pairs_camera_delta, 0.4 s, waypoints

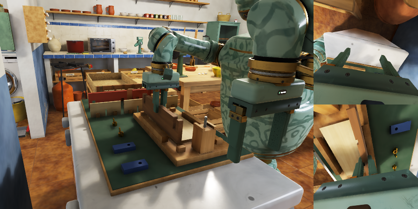R 9 13 690, -5 94 34, -91 10 -40, 13. L 171 76 359, -3 95 32, -91 11 -40, 88. Base. Camera 347, 4 -95 -32

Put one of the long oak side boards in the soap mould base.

R: position x=+1 y=+9 z=+0 rotation rx=+0.8 ry=-0.1 rz=+0.4 grip=-13 | L: position x=+0 y=+0 z=+0 | base forward=+0 left=+0 turn_left=+0.0
